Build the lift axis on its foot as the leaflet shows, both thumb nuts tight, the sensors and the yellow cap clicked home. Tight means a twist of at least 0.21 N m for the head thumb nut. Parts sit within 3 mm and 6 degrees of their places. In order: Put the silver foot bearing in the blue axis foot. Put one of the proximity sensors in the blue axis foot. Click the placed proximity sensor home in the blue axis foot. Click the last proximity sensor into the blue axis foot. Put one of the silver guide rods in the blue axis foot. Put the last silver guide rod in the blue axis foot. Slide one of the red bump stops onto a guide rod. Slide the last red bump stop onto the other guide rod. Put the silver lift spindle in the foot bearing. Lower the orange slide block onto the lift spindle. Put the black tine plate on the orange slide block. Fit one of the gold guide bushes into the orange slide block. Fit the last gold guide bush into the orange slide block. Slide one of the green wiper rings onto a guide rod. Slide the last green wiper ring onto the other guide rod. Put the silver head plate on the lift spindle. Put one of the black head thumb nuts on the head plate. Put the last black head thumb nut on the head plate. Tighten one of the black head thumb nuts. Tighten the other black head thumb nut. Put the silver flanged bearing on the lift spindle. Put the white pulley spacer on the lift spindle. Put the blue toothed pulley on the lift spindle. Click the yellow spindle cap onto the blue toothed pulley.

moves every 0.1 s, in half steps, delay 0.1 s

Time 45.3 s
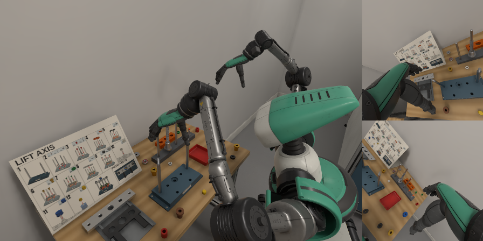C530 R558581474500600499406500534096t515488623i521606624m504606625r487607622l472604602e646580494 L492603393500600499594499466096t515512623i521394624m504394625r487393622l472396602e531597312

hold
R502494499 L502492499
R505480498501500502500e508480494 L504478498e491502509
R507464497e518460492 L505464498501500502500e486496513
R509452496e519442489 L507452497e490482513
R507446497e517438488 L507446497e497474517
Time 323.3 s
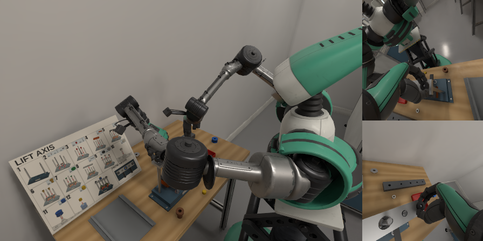C530 R510626431500600500494500600020t515529624i524564625m506564625r490543556l478542551e568552462 L480627396500600499402500519021t514471624i523437625m506435625r490457556l478459551e502578338

R502496499499456498500i500501500m500502500 L502496499500462500500t500501500i500498500m500499500
R502496499499430498500t500499500i500502500m500502500 L502496499500438500500t501501500i500498500m500498500
R500496500499406498500t499499500i500503500m500502500e545492566 L500498500500418500500t501502500i500498500m500498500e510498431
R502498499500394500500t499497499m500503500 L500498500502408499500t501503500i500496500m500497500
R502498499500392500500e559512584 L500496500502406499500
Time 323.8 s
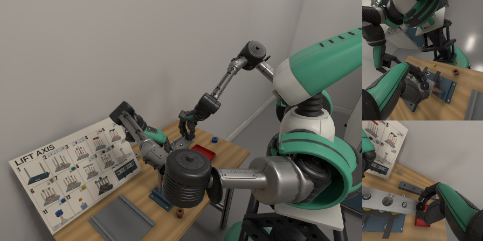C530 R509626431501600499437501578027t514525625i524567625m506568625r490543556l478542551e576549472 L480627396500600500406500466027t515475624i524434625m506432625r490457556l478459551e503578328

R502500499500390500500 L500496500502406499500r500501502l500501501
R503500501500392500500t500499500i500501500r500499502l500499501e559534577 L500496500502408499500r500503503l501503503e530496418
R503500501500398500500t501500501r500498506l500498505 L500498500502412499500i500499500r500502506l501502505
R503498501500402500500i500502501r500499505l500499504 L502498499502416499500m500499500r500501504
R503500501499406498500m501500500r500499503l500499503e521532530 L502500499502420499500r500500503e534494447
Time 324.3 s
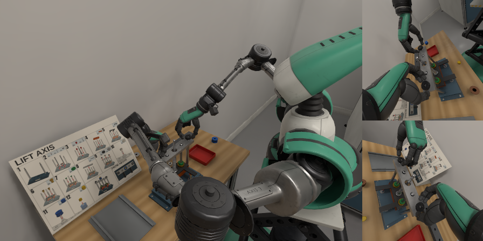C530 R510625431501600500400501492031t514523624i524568625m506570625r490541560l478540554e590556492 L480626396500600500462500407031t515477624i524430625m506431625r490460561l479461555e510578307

R501500502497412499500r500500502l500500502e510562535 L500498500502422499500r500500502l500500502
R499498503497414499500r500500502 L500498500500424500500r500500502
R502504506497412499500r500500502l501500502 L501500502500424500500r500500502l500500502
R501500502497408499500r500500502 L501498502500422500500r500500502
R501500502499402498500r500500502l501500502 L502500499500416500500r500500502l500500502
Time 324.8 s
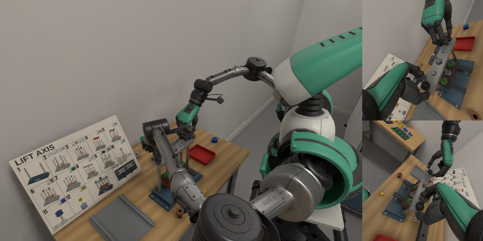C530 R510625432500600500439500421031t515524625i524570626m507570625r490541563l478540557e592572500 L481626397500600500533500406032t515477624i524430625m506430625r490460564l478461558e518577296

R502500499499396498500r500500502l500500502 L502500499500410500500e498478510
R501502497497394497500e427532450 L500500500502408499500r500500501
R499502498498392496500r500499501 L501500502500406500500
R499500498499390498500 L501500502500406500500e473458564
R501500497499392498500 L501500502500408500500
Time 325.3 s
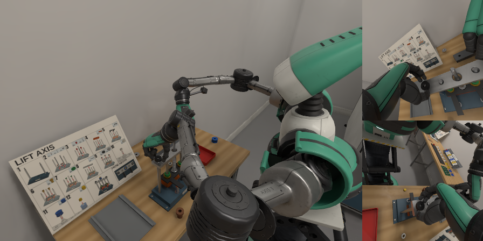C530 R509625432500600500530500405031t515524625i524570626m507570625r490540566l478540559e575583491 L481627397501600501592500461032t515477624i524430625m506430625r490460566l478461560e516571300

R501500497501406497500e441498421 L502500499498418501500
R501500497501424497500 L502500499497434499500
R502500499501454497500 L502500499497460499500
L503500501497484499500
hold
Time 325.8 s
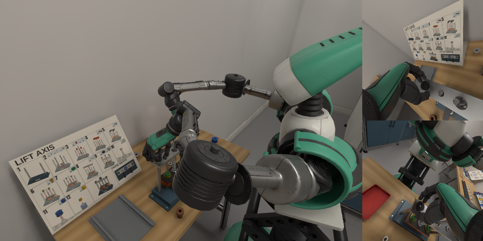C530 R509625431500600499583499444031t515524625i524570626m507570625r490540566l478540559e562584474 L481627396500600501599500517032t515477624i524430625m506430625r490460566l478461560e511564316

R502498499502500499500
Rt500503500i500497500m500498500 Lt500498500i500501500m500501500
R500500500500502500500t500506500i500494500m500495500 L499500498500502500500t500495500i500505500m500504500
R500500500500506500500t500506500i500494500m500495500 L499500498500504500500t500495500
R502500499500508500500t500502500i499498500m500499500 L500500500500508500500t500495500i500505500m500504500
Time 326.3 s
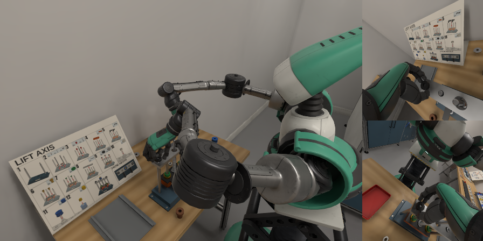C530 R509625432501600499582499443024t515527625i524566626m507566625r490540566l478540559e562584474 L481627396500600500599500516026t515474624i524433625m506432625r490460566l478461560e510564317

R502500499500512500500t501510497i499496498m500497498r500500499l501500499 L501500502500510500500t500500499i500501500m500502500e505494491
R502498499500524500500t502519494i499492497m499493497r500500497l501500497 L502498499500520500500t501489497i499505498m500504498r500500499l501500499
R502498499500538500500t503523492i499490497m499491496e520496531 L502498499500532500500t503476492i498511496m500509496r500500497l501500497
R502498499501564502500t504526490i498489496m499490496r500500497 L502498499500556500500t504466486i498517494m499515493
R502496499501590502500t504526490i498488496m500490496r500500497l500500498e557496574 L500498500500578500500m499514494r500500497l501500497
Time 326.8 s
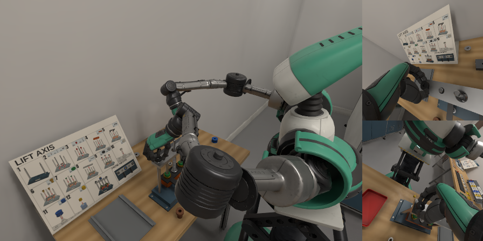C530 R509626432501600500566499425019t514529624i524564625m506564624r490540563l479540557e565584478 L481627397501600500600499496020t515470624i523435625m506435624r490460564l479461558e512564312

R504496498498604501500l500500498 L499496498501590502500i498517494r500500497l501499497
R502496499498608501500r500500497l500501498e577486574 L499496498501594502500i497516495
R502496499498610501500t504524491i498489496r500500497l500501498 L500496500501594502500t502471488i497515495m500512495r500500497l500500498
R502494499501608502500t504522492i498490497m500491496l500501498e576464551 L498496501500592500500t501473489i498514496m500511496l500500498
R501494497499602503500t503521493r500501498l500501498 L498496501502588499500t501475491i498513496m501510496r500499497l500500498
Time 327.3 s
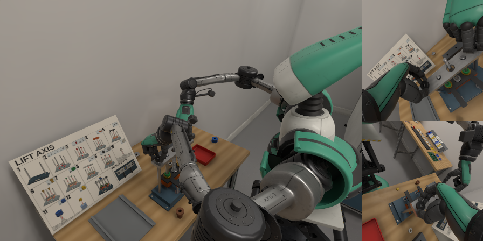C530 R510626432501600500476500403019t514530624i524564625m506564624r490540559l479541553e582581496 L481627397500600499564499423019t516469624i524436625m505436624r490460560l479460554e518574296

R499494498499596503500m499492497l500501498e551432513 L498496501502582499500t500477492i498512496m501509497l500499498e495510504
R499494498499590503500t504520493i498491497m499492497 L498496501503578501500t500480493i498511497m501508497
R499494498501586502500r499501499e523416482 L500496500503576501500t499481494i499509497m500507498r499499498l500499499
R497494499501584502500 L500496500502574499500t499483495i499508498m500506498l500499499
R497494499501586502500t503521493i498490497r500501499 L500496500499574498500t499484495r500499499
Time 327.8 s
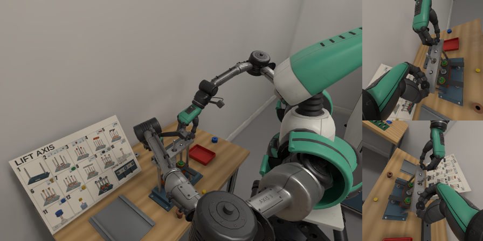C530 R510626431502600499411501454019t515530624i524564625m506564624r490541557l478542551e594564499 L481627396500600500495500400020t516470624i524436625m506435625r490459557l479459551e516577298

R497494497501590502500m500492497r500502499e477456462 L500496500499576498500r500498499e468498553
R497494497501594502500t503522493 L501496502500582500500t499485495
R497494497501602502500e450460434 L503498501500588500500
R497494499503606501500t503522492 L502498499499592498500i498509497
R497494499503608501500e439470411 L502498499497594499500e470496589
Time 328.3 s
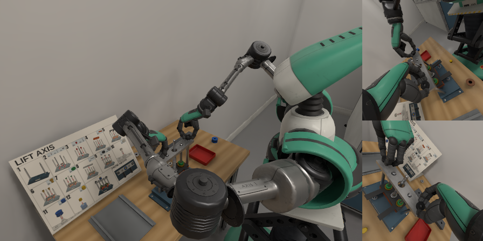C530 R510626431501600498408502539020t514529624i523564625m506564624r490543556l478542551e587552487 L480627396500600501428500430020t516470624i524435626m506435625r490457556l478459551e508578312

R497496499503610501500 L503498501498596501500
R500496500502610499500e442496414 L503498501498594501500t500483494m500508496
R500496500502600499500 L502498499498586501500t501481494i499510497m500509496
R500496500502584499500 L504498498498572501500t501480493e495492556
R502496499501560497500 L504498500498550501500t502478492i498511496m499510496
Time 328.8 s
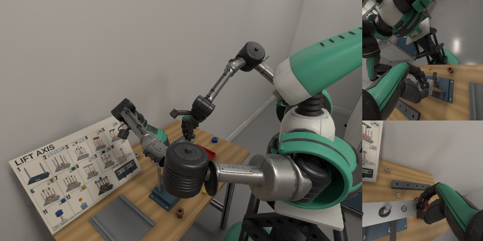C530 R510626431500600499479501598019t514530624i523564625m506564624r490543556l478542551e572549466 L480627396500600501400500506020t514470624i524436625m506435625r490457556l478459551e503578333

R502496499501528497500 L504498500498524501500i498510497
L504498498
Lt502477492
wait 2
Lt502478493m500508497
R503494501
R503492501500502500500
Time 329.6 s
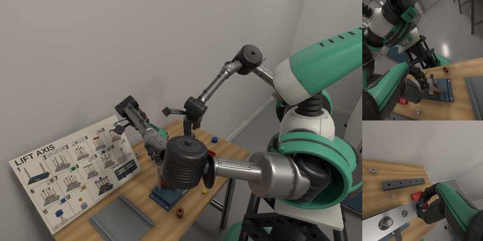C530 R510626431501600499497501600019t514530624i523564625m506564625r490543556l478542551e568551462 L480627396500600501403500523020t515471624i524437625m505436624r490457556l478459551e503577338

L504498498500500500500t501479493i498509497
Lt501480493
Lm501507497
R502498499
hold
hold
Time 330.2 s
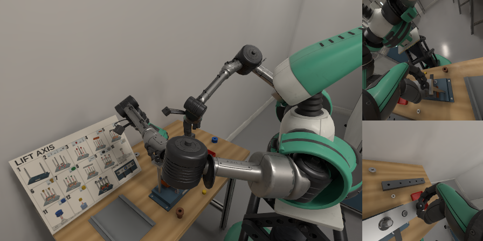C530 R510626431501600499498501600019t514530624i523564625m506564625r490543556l478542551e568551462 L480627396500600501403500523020t514471624i523436625m506436625r490457556l478459551e503577338

hold
R503496501500492500500t503519494i499491497 L502498499498492501500t501482494i499508497
R503494501500482500500t501509498i499496499m500496499 L502498499498484501500t501492498i500504499m500503499
R503492501500470500500t499500500i500501500m500501500 L504498498500474500500t500501500i499500500m500501500
R502494499500456500500t499499500 L504498498500462500500i500499500m500499500
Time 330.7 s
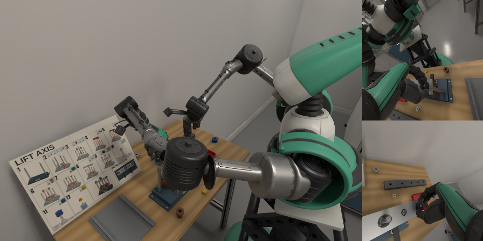C530 R510626432501600499489501599021t515529624i523565625m506564625r490543556l478542551e569551463 L480627396500600500401500516021t514472624i524436625m506435625r490457556l478459551e503577338

R502494499500430500500t499499500i500502500m500502500e534484544 L502498499500438500500t501501500i500498500m500498500e501500452
R500498500500406500500t499499500i500502500m500502500 L500498500502418499500t501501500i500498500m500498500
R500498500500394500500t499497500i500503500m500504500e556498576 L500496500502408499500t501503500i500496500m500497500e516500419
R502500499498392501500t499498499m500502500 L500496500501406497500i500497500
R502500499498392501500e562524585 L500496500502406499500r500502504l500500502e529498414
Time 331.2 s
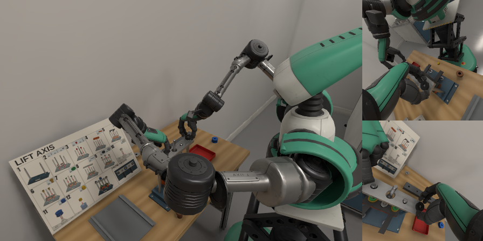C530 R510625431501600500423501564028t514525624i524568625m506569625r490543556l478542551e579548476 L480627396500600499413500451029t514475624i523432625m506432625r490457556l478459551e504578323

R502500499500392500500t501499500m500501500r500499502l500500502 L501498502502406499500i500499500l500501503
R503500501500398500500i500501500r500498506l500499503 L500498500502410499500r500502507l501502506
R503502501498404501500r500499504e541546556 L502498499502416499500i500499500m500499500r500500504e536496435
R501500502497408499500m501500500r500497504l501498505 L500498500503420501500r500500504l500500503
R501500502497414499500m501500500r500498504l500499503 L500498500501424502500l500500502
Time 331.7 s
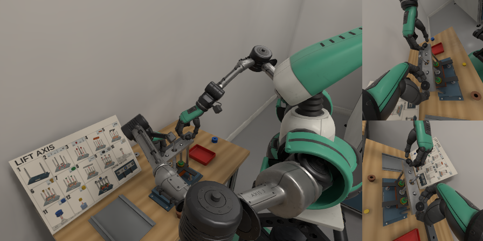C530 R510625431501600501403501475031t515524624i524570625m506570625r490541561l478541554e593558495 L481626396501600500477500403031t514476624i524430625m507430625r490459563l479461557e512578303

R501500502497416499500l500500503 L503500501500428500500r500500502l500500502
R501502502497414499500l500500502 L503500501502426499500e522486475
R501502502497412499500r500501501 L500500500502422499500r500501501
R502502499499406498500r500501501 L500498500500418500500r500501501
R501500497499400498500r500501501l501500501 L503500501500414500500
